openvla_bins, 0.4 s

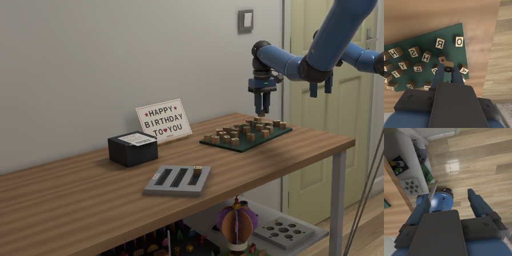R 533 -147 1944, 4 96 27, 75 -21 63, 94. L 264 -66 1771, 4 96 27, 92 -14 36, 21. Base. Camera 505, -4 -96 -27

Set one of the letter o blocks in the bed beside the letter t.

128 128 128 128 128 128 255 88 145 54 130 151 134 1 128 128 128
